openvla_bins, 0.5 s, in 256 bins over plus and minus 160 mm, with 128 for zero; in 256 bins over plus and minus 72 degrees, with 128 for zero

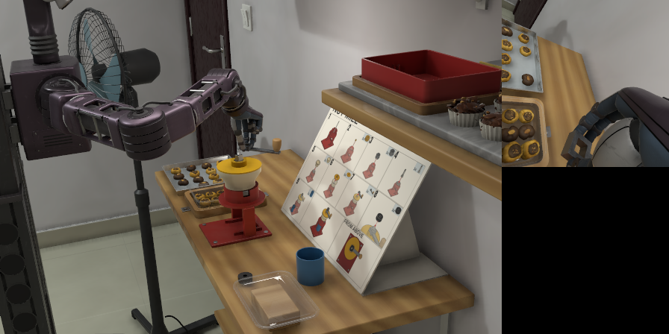R -12 -56 1530, 12 94 33, 42 -35 84, 20, tips 10 22 104, 19 53 105, 5 55 105, -9 36 47, -18 35 43. Base. Camera 666, -6 -93 -36

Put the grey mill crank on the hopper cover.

119 116 55 128 155 136 16 128 127 130 128 128 129 128 128 129 128 128 128 128 128 128 128 128 128
